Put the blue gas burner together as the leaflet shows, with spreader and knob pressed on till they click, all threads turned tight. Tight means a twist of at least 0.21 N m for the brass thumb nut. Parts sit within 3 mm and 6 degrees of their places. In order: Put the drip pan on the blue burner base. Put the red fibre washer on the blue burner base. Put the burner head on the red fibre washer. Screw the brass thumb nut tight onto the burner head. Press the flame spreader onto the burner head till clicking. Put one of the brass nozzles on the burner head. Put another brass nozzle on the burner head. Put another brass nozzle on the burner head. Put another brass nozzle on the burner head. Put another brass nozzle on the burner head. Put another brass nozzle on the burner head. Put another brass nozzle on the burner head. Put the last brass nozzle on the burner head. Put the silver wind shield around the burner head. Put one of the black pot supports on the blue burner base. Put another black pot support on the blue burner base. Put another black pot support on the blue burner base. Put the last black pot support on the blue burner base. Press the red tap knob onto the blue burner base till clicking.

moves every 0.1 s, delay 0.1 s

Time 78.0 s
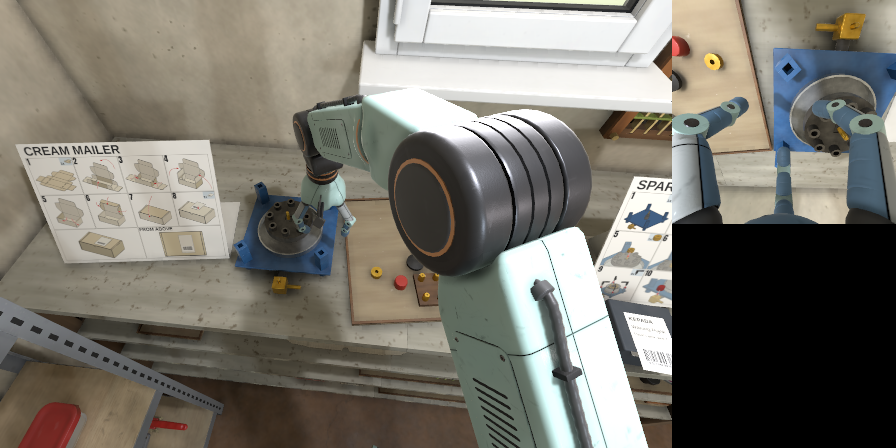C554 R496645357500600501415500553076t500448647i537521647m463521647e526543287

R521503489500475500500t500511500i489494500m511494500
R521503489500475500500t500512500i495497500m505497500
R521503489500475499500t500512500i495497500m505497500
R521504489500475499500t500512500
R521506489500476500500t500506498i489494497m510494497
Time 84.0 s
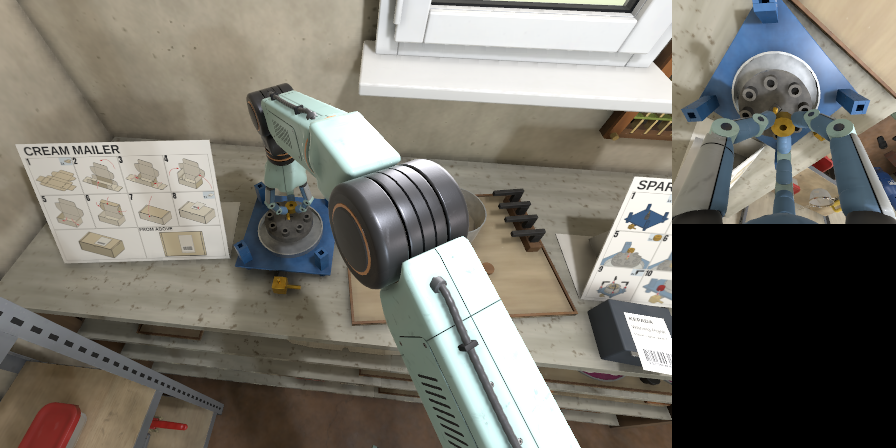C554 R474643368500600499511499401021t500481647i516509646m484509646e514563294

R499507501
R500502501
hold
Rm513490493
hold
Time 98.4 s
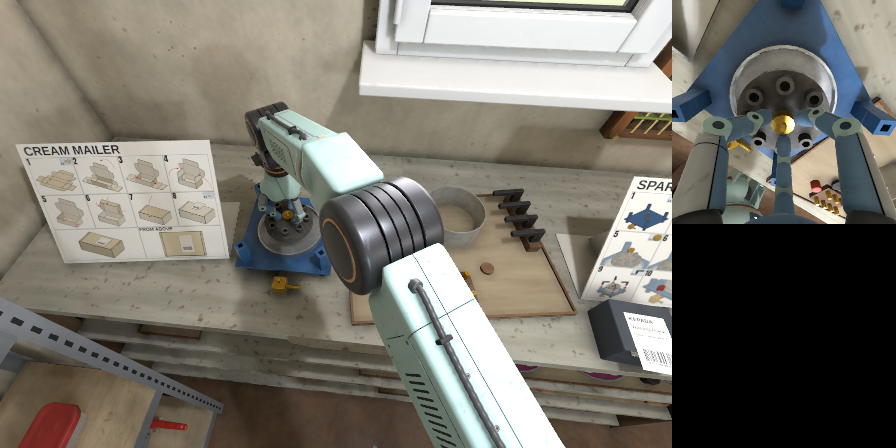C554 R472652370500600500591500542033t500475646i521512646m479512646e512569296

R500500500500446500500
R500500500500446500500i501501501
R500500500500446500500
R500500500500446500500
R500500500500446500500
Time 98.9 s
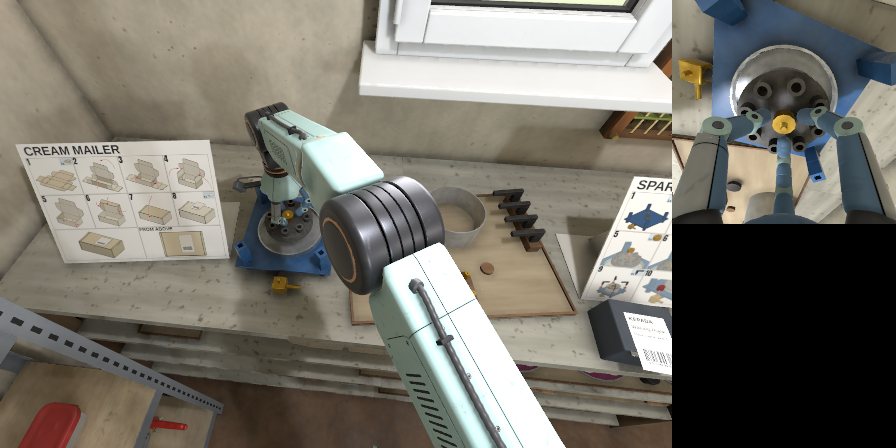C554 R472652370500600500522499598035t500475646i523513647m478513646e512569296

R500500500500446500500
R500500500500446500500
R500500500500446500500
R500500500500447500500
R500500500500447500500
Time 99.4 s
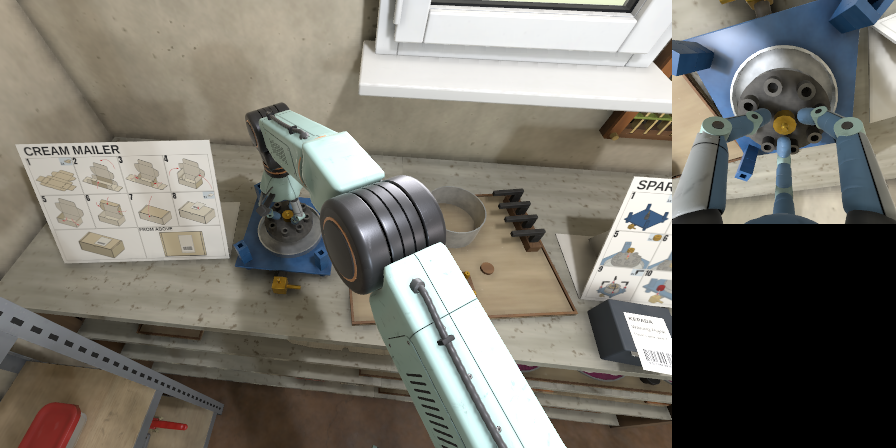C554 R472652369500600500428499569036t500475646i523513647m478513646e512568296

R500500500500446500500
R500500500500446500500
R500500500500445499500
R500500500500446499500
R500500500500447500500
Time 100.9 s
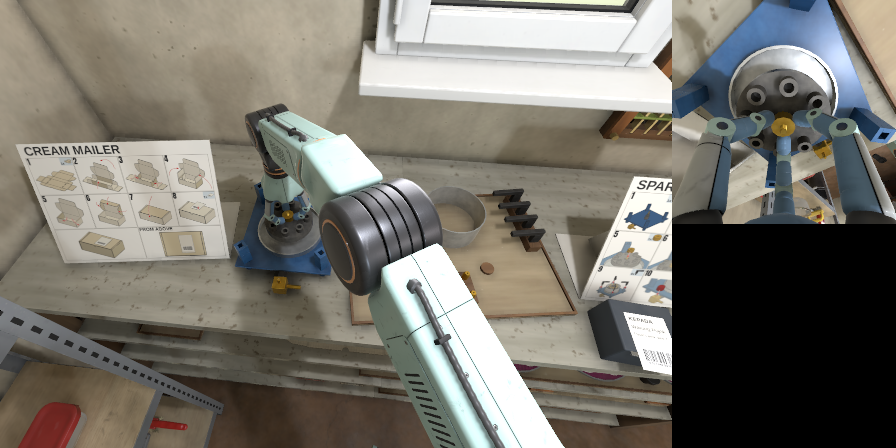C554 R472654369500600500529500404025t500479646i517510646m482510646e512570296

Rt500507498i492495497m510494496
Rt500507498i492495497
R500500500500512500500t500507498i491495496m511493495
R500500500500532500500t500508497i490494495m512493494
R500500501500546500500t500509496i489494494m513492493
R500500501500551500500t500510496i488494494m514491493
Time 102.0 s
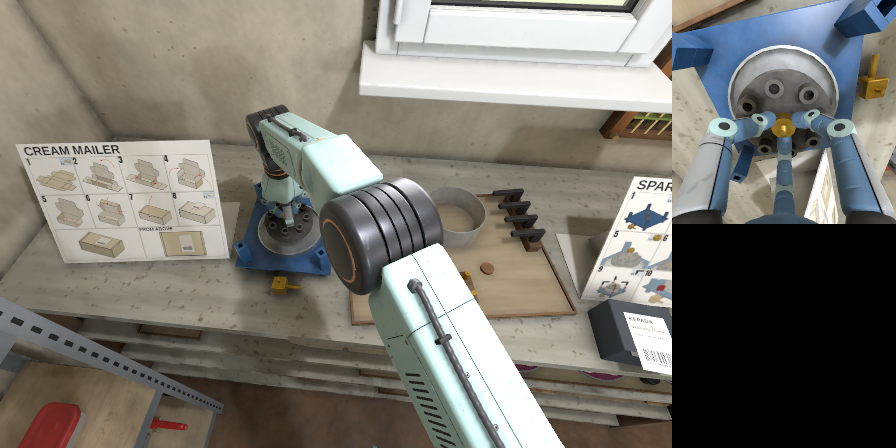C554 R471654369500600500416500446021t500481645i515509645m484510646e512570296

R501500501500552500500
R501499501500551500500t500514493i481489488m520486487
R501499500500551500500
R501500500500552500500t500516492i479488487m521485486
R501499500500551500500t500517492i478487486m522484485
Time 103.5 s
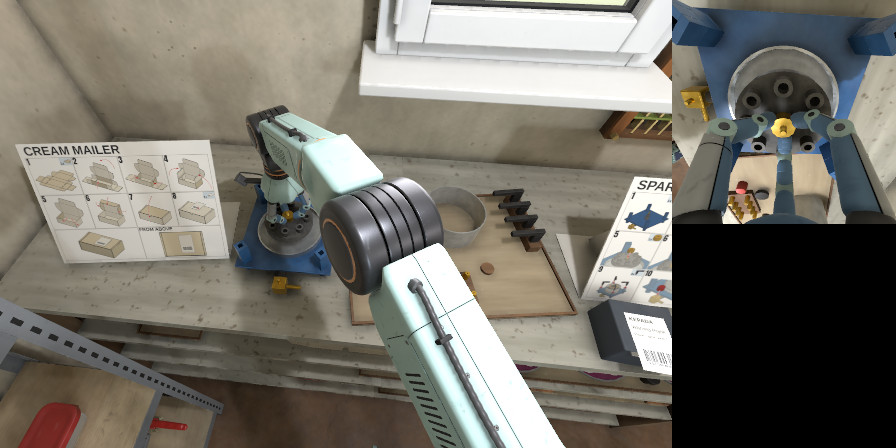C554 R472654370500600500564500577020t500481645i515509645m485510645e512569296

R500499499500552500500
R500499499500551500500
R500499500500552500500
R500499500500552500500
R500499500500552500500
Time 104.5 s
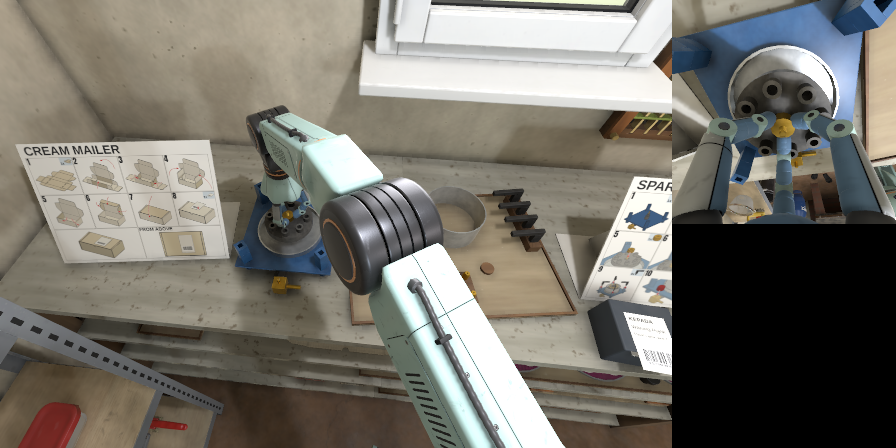C554 R472654369500600500566500425020t500481645i514509645m484509645e512569296

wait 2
Rt500512495i487491493m514489492
R499498500500499500500t500504499i495497498m505496498
R499497500500493500500t500499500i501501500m499501500
R499496500500483500500t500497500i502502500m498502500
R500496500500467500500t500496499i503501499m497502499
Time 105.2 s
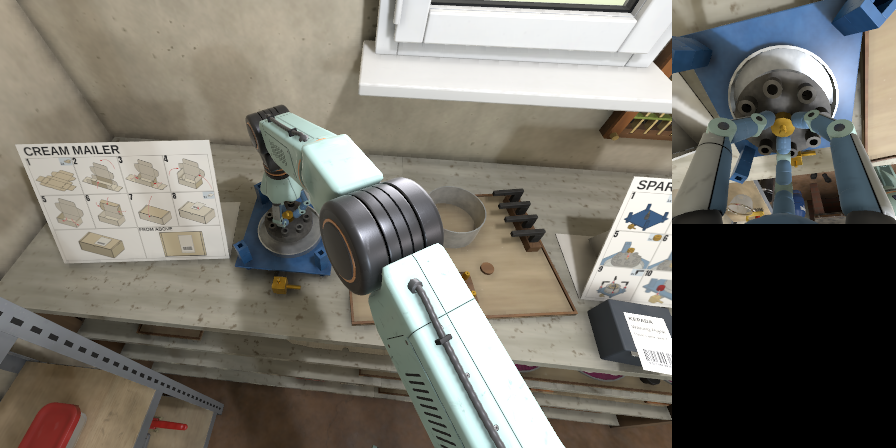C554 R472653369500600500572500430024t500479646i516511646m482510646e512569296

R500498500500454500500t500497500
R500500500500448500500t500499500
R500501500500446500500i503501501m498501501
R500501500500446500500t500499501i503502501m498501501
R500500500500447500500t500498501i503502501
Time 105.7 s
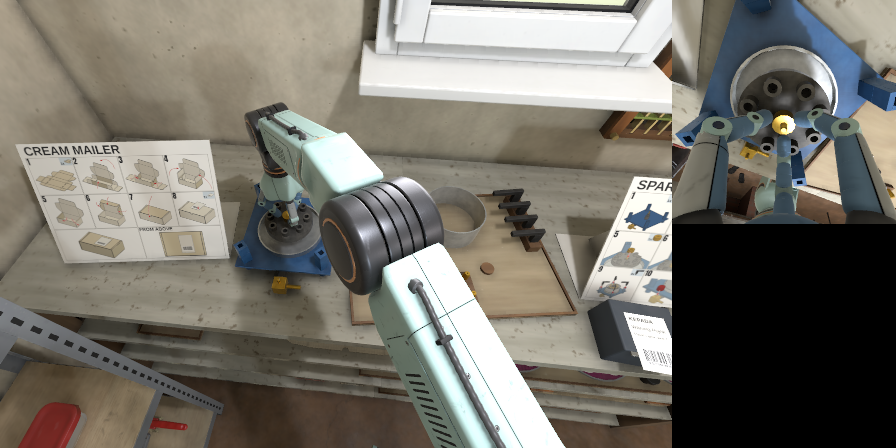C554 R472652369500600500600500503030t500476646i518511645m480512646e512569296

R500500500500446500500i503501501
R501500500500446500500m499501500
R501500500500446500500
R500500500500447500500
R500500500500446500500
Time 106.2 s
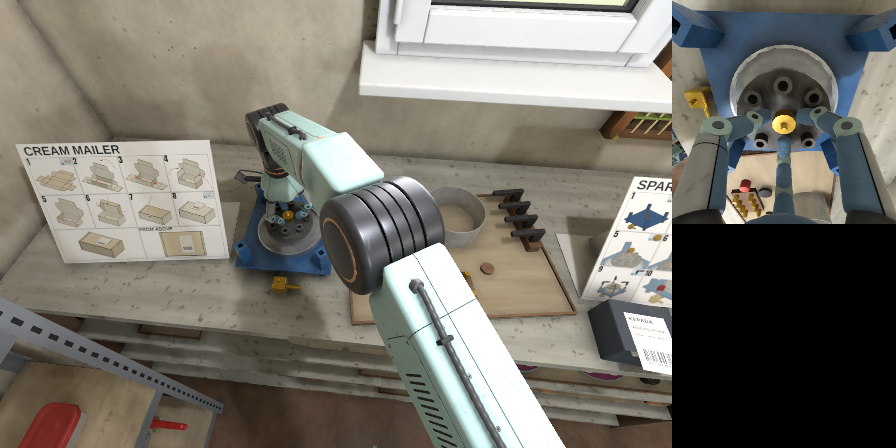C554 R472653369500600500550500587035t500475646i522513646m478513646e512569296

R500500500500446500500
R500499500500446500500
R500500500500447500500
R500500500500447500500
R500500500500446500500
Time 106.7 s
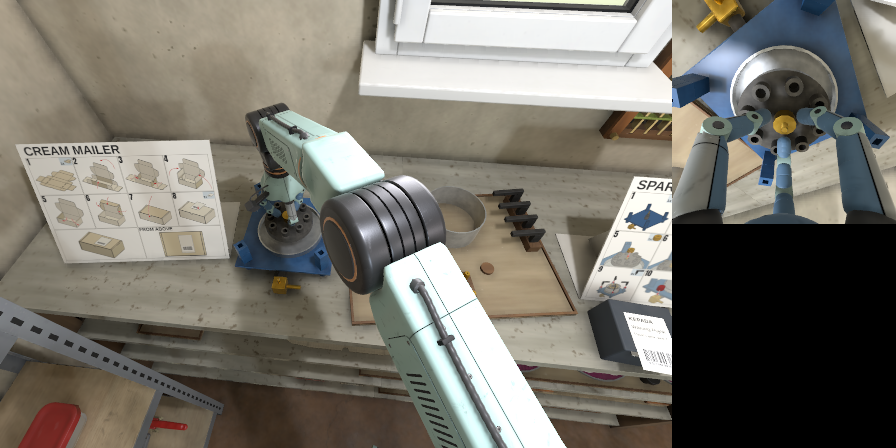C554 R472653369500600500443500582035t500475646i522513646m478513646e512568296

R500500500500447500500
R500500500500446500500
R500500500500446500500
R500500500500446500500
R500500500500447500500
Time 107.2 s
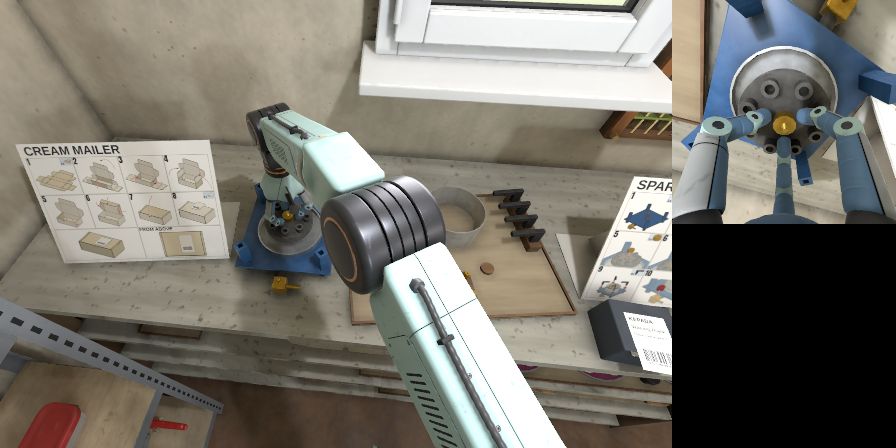C554 R472653369499600500400499505035t500475646i522513646m478513646e512569296

R500500500500447500500
R500500500501446500500
R500500500501446500500
R500500500500446500500
R500500500500446500500
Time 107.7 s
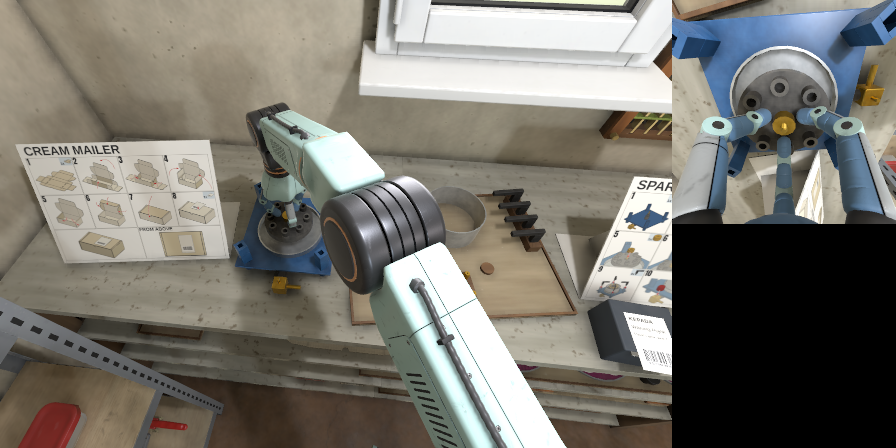C554 R472652369500600500443500418035t500475646i522513646m478513646e512569296

R500500500500447500500t500506498i492496497m507496497
R500500500500451500500t500504500i496498500m503498500
R500503500500468500500t500504501m503498501
R500505500t500502501i498499501m501499501
Rt500504501i497498501m503498501
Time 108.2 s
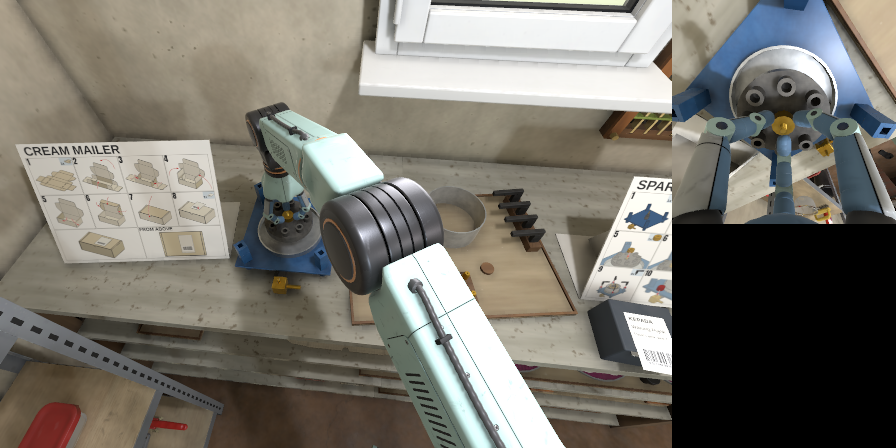C554 R472653369500600499529499404027t500479647i518511646m481511646e512570296

Rt500499500i496498500m504498500
Rt500502499i499500500m501500500
Rt500510495i489494494m511494494
R500501500500503500500t500520491i479488487m521488487
R500500500500521500500t500525487i472484480m528484481
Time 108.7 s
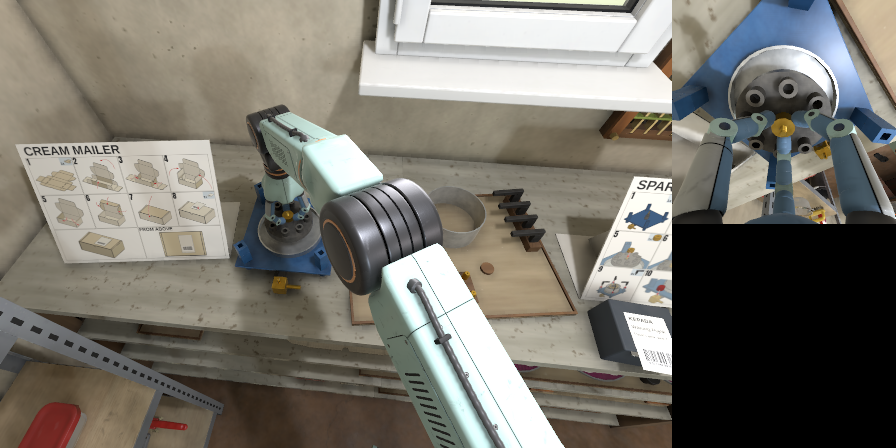C554 R472654369500600499528500404022t500481646i516509646m483510646e512570296

R500500500500541500500t500523487i473485481m527484481
R499500500500550500500
R499499499500551500500t500521488
R499499499500551500500m525482481
R499499500500552500500
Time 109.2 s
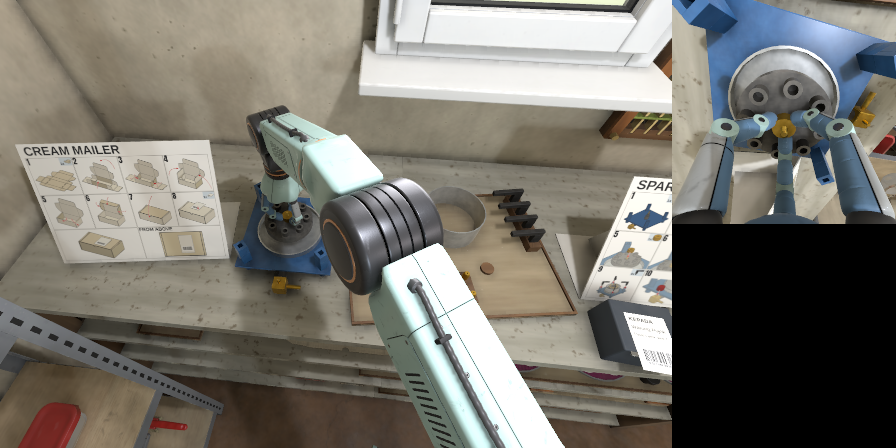C554 R472654369500600500442500418020t500482646i516508646m485511646e512569296

R500499500500552500500
R500499500500552500500i472487481m525482482
R500499500500551500500
R500499500500552500500
R500499500500552500500
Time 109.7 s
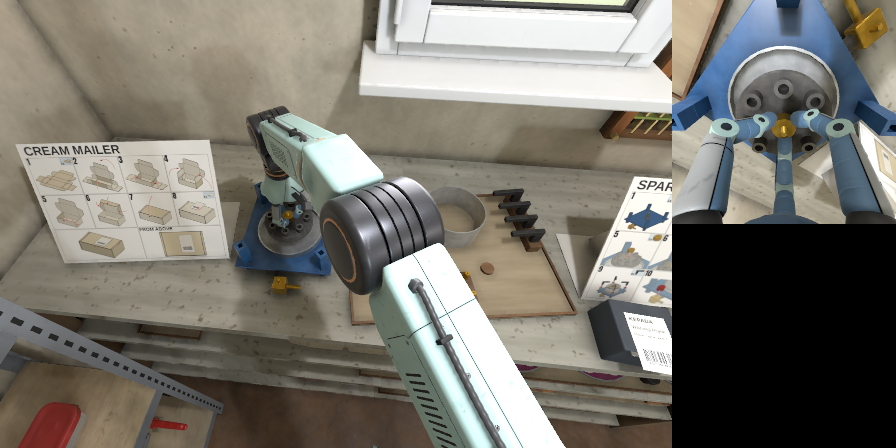C554 R472654369500600500400500502020t500482646i516508646m484510646e512569296

R500499501500552500500
R500499501500552500500
R500499501500551500500
R500499501500552500500
R501499500500552500500i472488481m525481482
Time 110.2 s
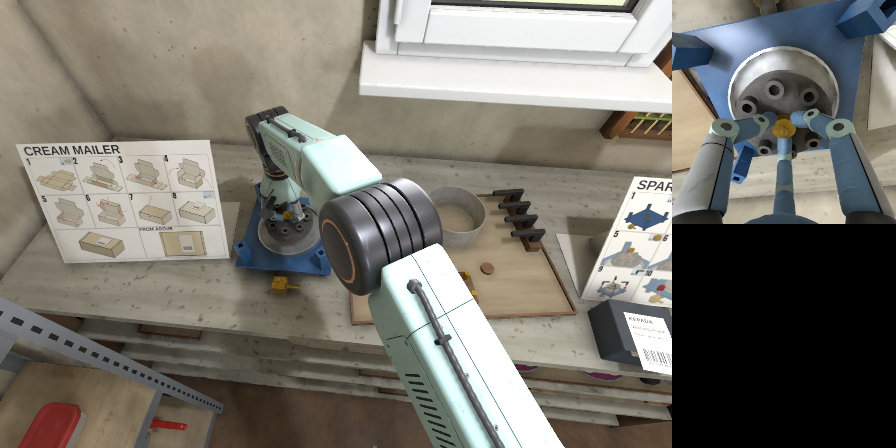C554 R471654369500600500446500584020t500482646i516508646m484510646e512570296

R501500500500551500500
R501500500500552500500
R501499500500552500500
R501499500500551500500
R501500500500551500500
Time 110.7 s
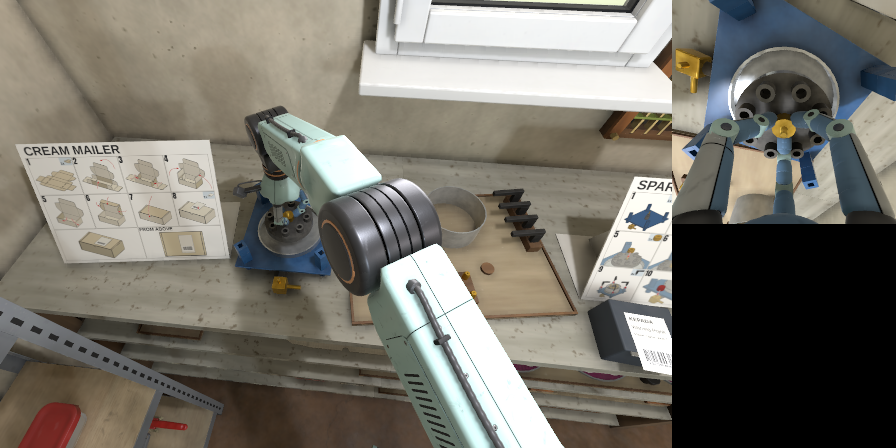C554 R471654369500600500539500592020t500482646i515509646m484510646e512570296

R501499500500551500500
R502499499500552500500
R501500499500551500500
R501500499500552500500
R501499499500551500500
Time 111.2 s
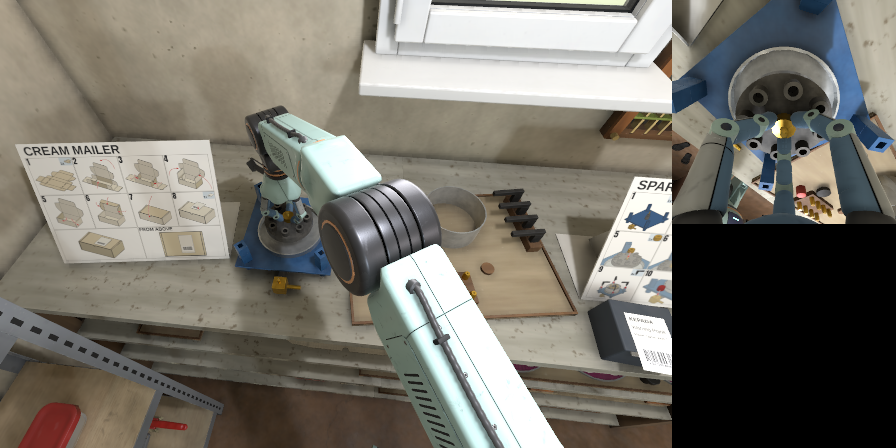C554 R471654370500600500598500519020t500482646i515509646m484510646e511570296

R501499499500551500500
R501500499500551500500
R500500499500552500500
R500499499500548500500
R500499499500530500500
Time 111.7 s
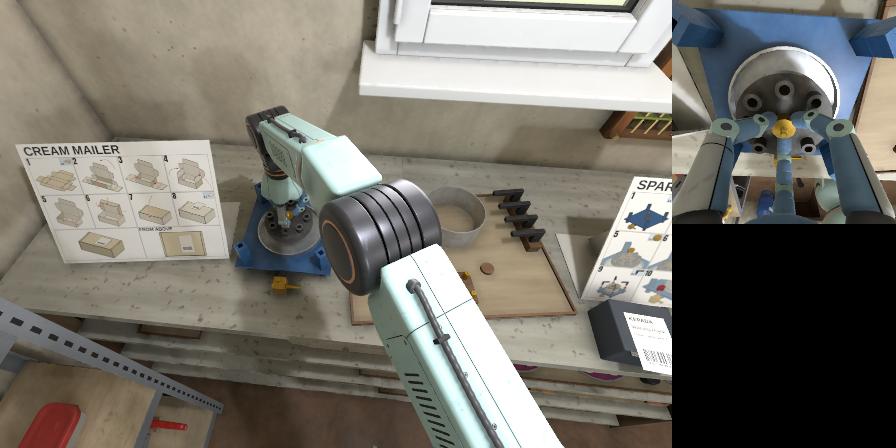C554 R472654370500600500572500430020t500482646i515509646m484510646e511570296

hold
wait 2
Rt500511495i485494492m514490492
R500498499500499500500t500499500i499500500m501500500
R500496499500492500500t500498500i502501500m498501500
R499495499500483500500t500496500i503502500m497502500
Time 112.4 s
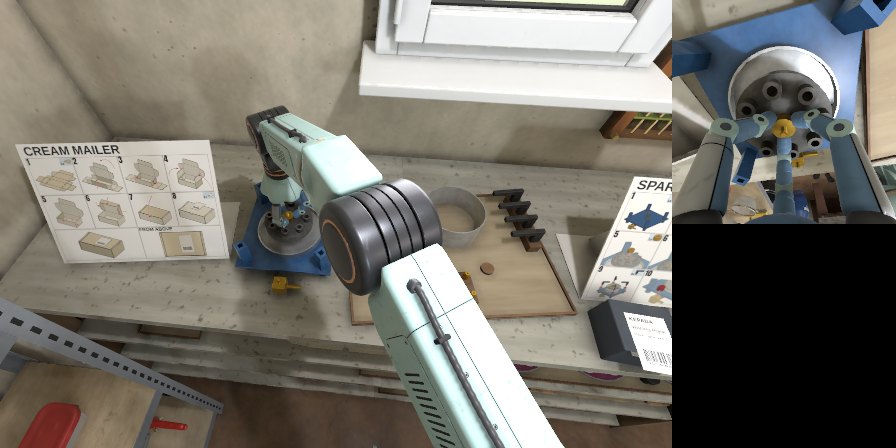C554 R472654369500600500567500426023t500480646i516509646m483510646e512570296

R499496499500467500500t500495500i505503500m495503500
R500499500500453500500t500495500i505503500
R501500500500447500500
R501500500500447500500
R500500500500446500500
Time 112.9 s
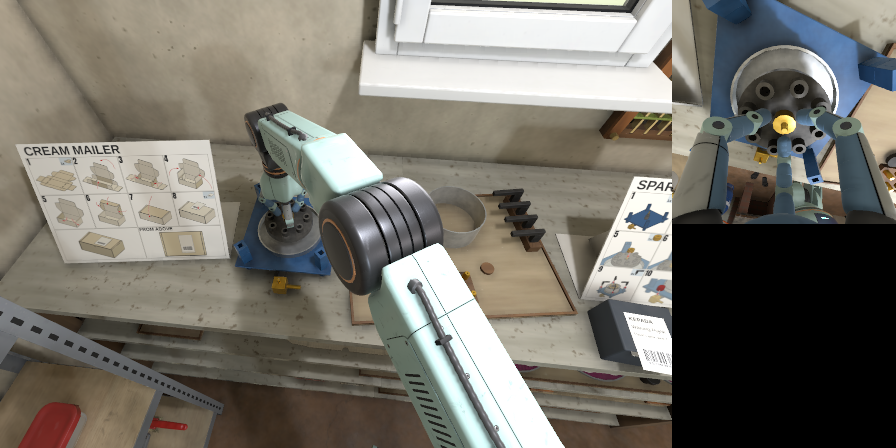C554 R472653369500600500600500493036t500474646i522513646m478513647e512569296

R500500500500447500500
R500500500500446500500
R500500500500446500500
R500500500500446500500
R500500500500446500500
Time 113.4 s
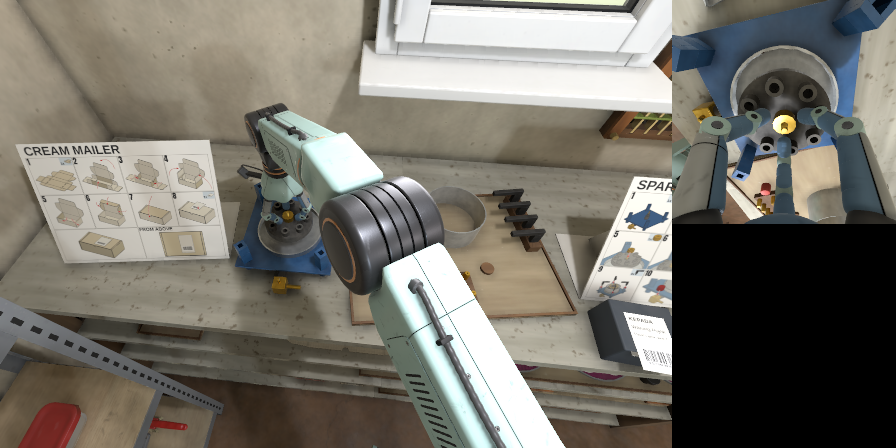C554 R472653369500600500566500575036t500474646i523513646m477513647e512569296

R500500500500446500500
R500500500500447500500
R500500500500447500500
R500500501500447500500
R500500501500447500500
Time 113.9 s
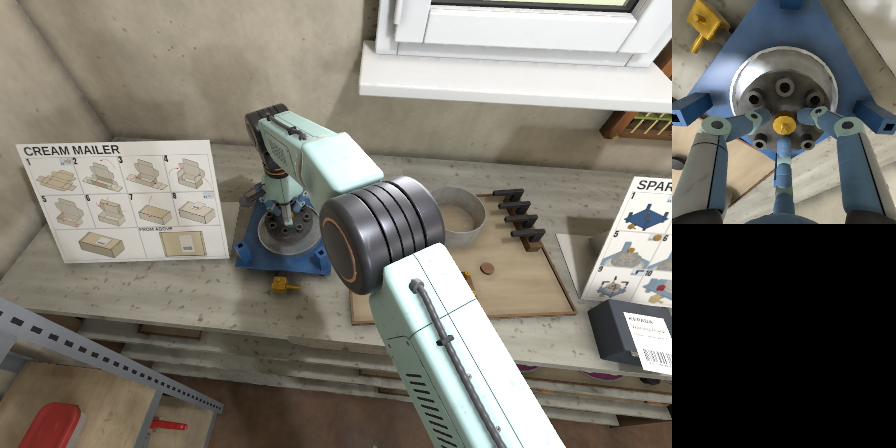C554 R471653369500600500461500592036t500474646i523513646m477513647e512569296

R500500500500446500500
R500500499500446500500
R500500500500446500500
R500500500500446500500
R500500500500446500500
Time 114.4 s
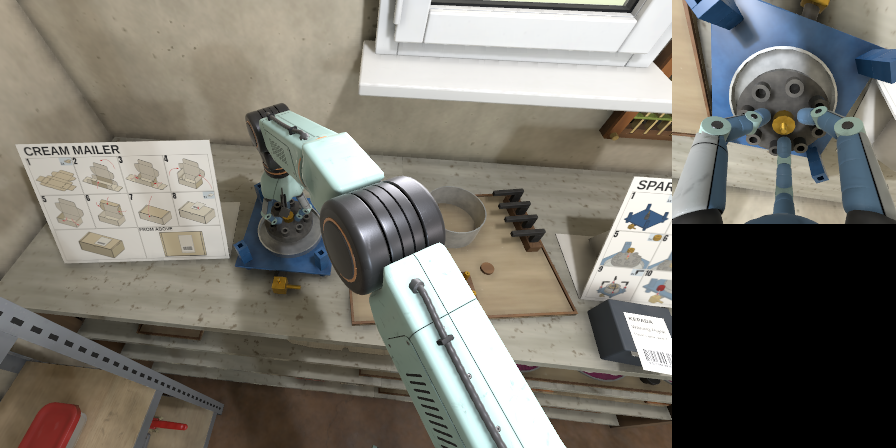C554 R471653369499600500401499515036t500474646i523513646m477513647e512569296

R500500500500446500500
R500500500500446500500
R500500500501446500500
R500500500501446500500
R500500500500446500500
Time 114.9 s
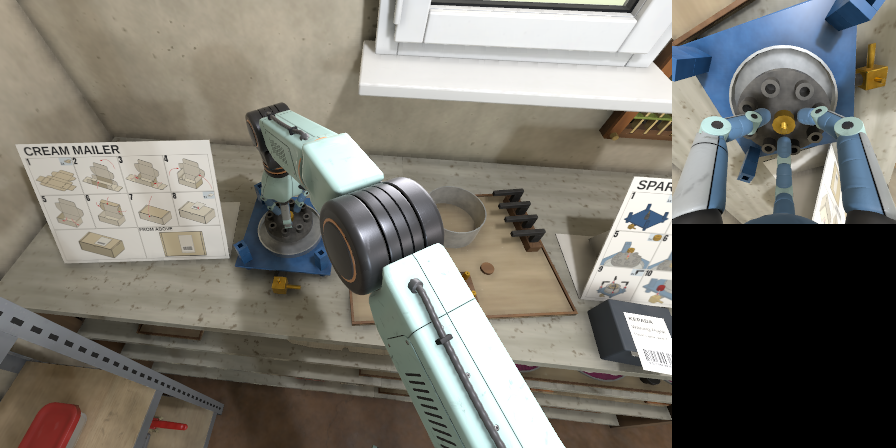C554 R472653369500600500428500431036t500474646i523513646m477513647e512569296

R500500500500446500500
R500500500500446500500t500506498i493496497m508495497
R500500500500450500500t500504500i496498500m504498500
R500503500500469500500t500504501m503498501
R500505500501489500500t500502501i499499501m502499501
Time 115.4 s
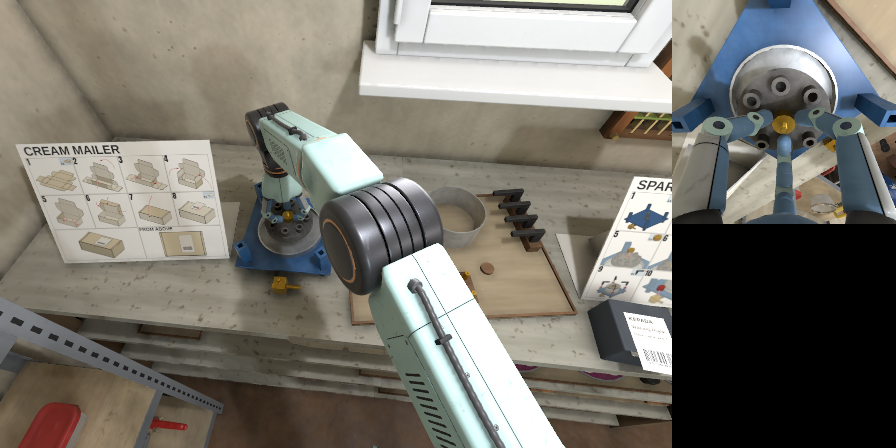C554 R471653369500600499520499402028t500478645i519511645m482511645e512570296

Rt500504501i497498501m503498501
R500501500500500500500t500505500m505497500
Rt500501500i496498501m500500499
Rt500506497i493496497m508495496
R501501500500504500500t500515492i483490489m518489489
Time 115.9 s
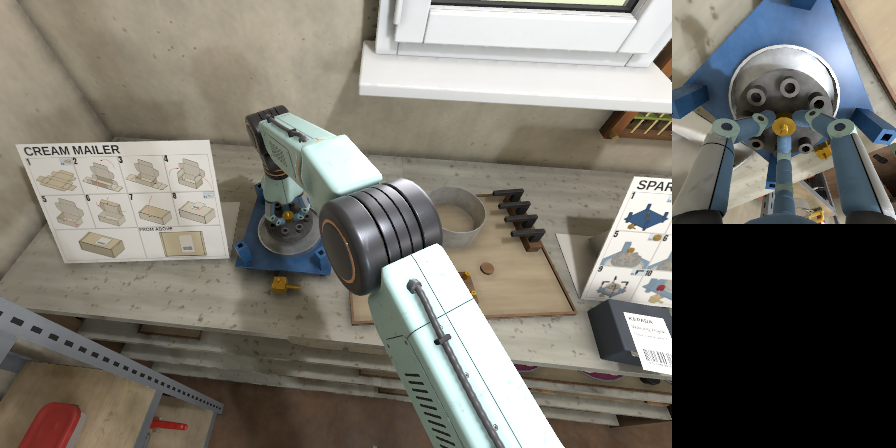C554 R471654369500600500529500404024t500480647i517510648m482510647e512570296

R500500500500523500500t500521489i476486483m526485484
R500500500500543500500t500517492i481489488m521488488
R501499500500553500500
R501499500500554500500t500518491i478488486m523487486
R501499500500554500500t500521489i476486483m525485483
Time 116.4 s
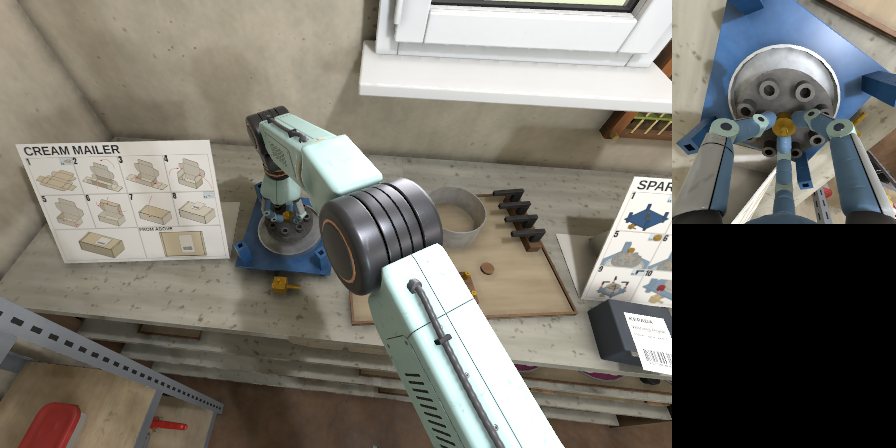C554 R471654369500600500476500403021t500482646i516509646m484509646e512570296

R501499500500554500500t500523488i473485481m528484481
R501499499499555500500
R501499499499555500500
R500499499500555500500t500522488
R500499499500555500500
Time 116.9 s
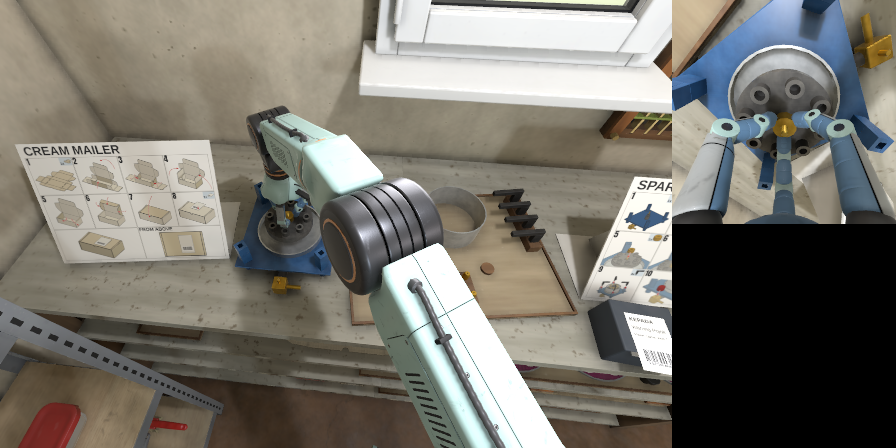C554 R472654369500600500404500471020t500483646i516510646m484509646e512570296

R500499499500554500500
R500499499500553500500
R500499499499554500500
R500499500499554500500
R500499500500554500500
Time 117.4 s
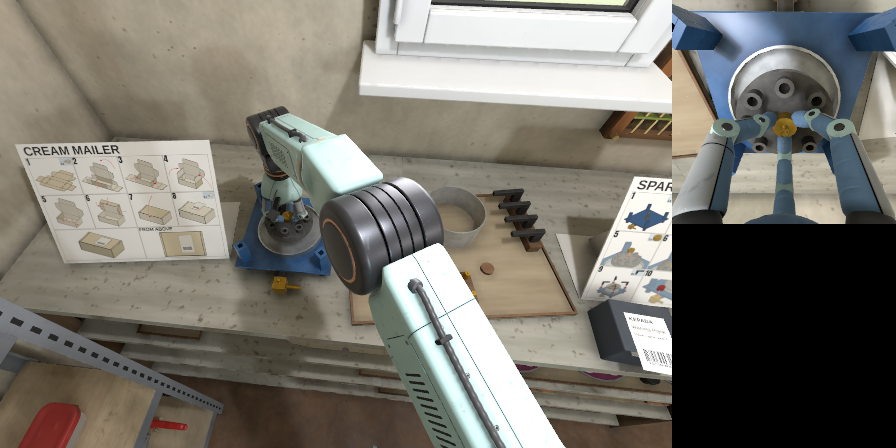C554 R472654369500600500426500567020t500483646i517509646m485510646e512570296

R499499499501554500500i470487480m524482482
R498499499500554500500
R498499500500553501500i467491480m519479483
R500499501500540500500t500518490i470496483m516476485
R500499501501526500500t500516492i474503488m510474488
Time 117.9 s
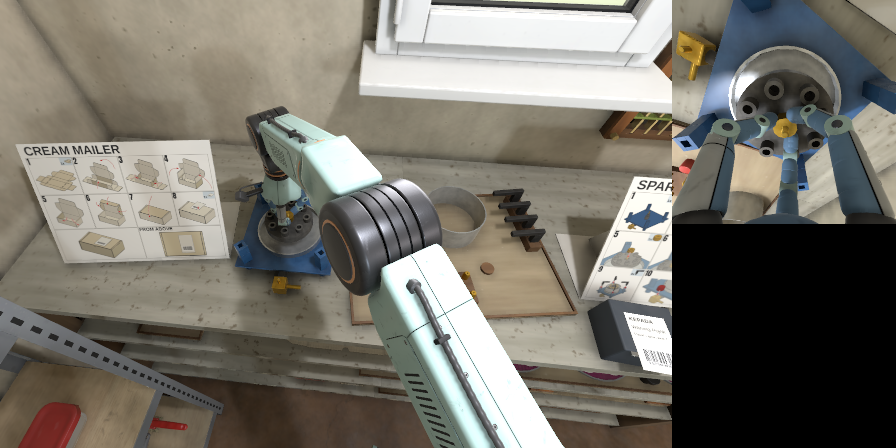C554 R472654369500600500517500598020t500483646i518500645m491516645e512570296

R500499501501520500500t501518490i470504486m511470486
R501498501500519500500t501520488i468503483m513468483
R501499501500519500500t501521487i466503482m514466481
R500500500500494500500t501521487i466505482m513465481
Rt501521488i466506483m512464481
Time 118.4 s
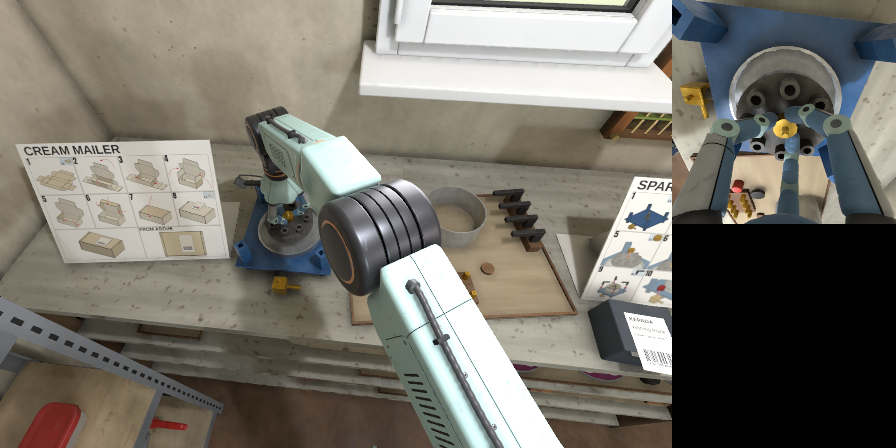C554 R472655369501600500555500584020t500483645i518499644m492517645e512570296

Rt501521488i466506482m513463480
Rt501521488i466506482
Rt501521488i466507482
Rt501512494i479503491m510478490
Rt500501500i498500500m501498500
Rt500498500i502501500m499501500
Rt500496500i503502500m497501500
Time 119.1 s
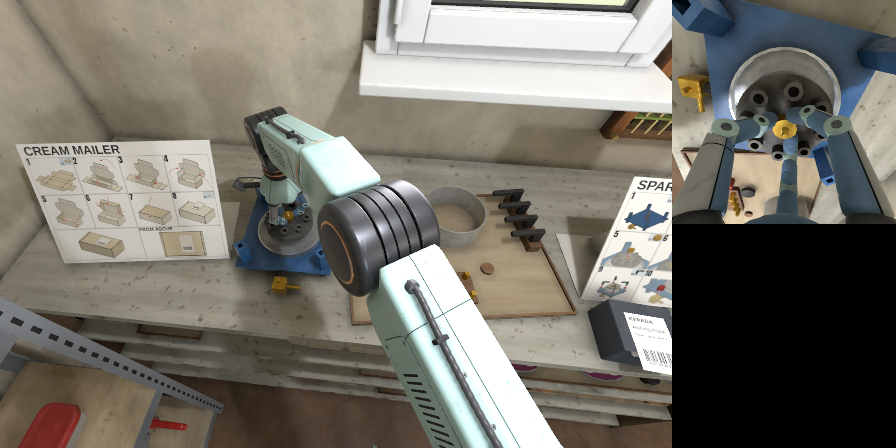C554 R471654369501600500544500590023t500482646i519501645m489517646e511570296

Rt500494500i504506500m493501500
Rt500493500i505508500m491500500
Rt500495501i504511501m492497501
Ri502506502m495496501
R500497500i502507502
